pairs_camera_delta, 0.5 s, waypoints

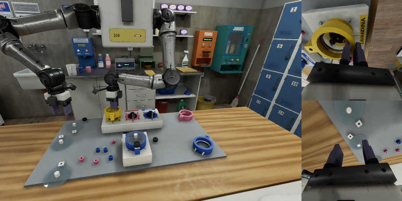R -445 54 701, -2 91 42, 100 5 -6, 50. L -213 32 826, -2 91 42, 8 -41 91, 12. Base. Camera 504, 2 -91 -42

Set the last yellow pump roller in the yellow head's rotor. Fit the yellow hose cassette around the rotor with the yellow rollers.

R: position x=+0 y=+0 z=+0 | L: position x=+0 y=+20 z=+10 rotation rx=-0.1 ry=+0.0 rz=+0.0 grip=-12 | base forward=+0 left=+0 turn_left=+0.0
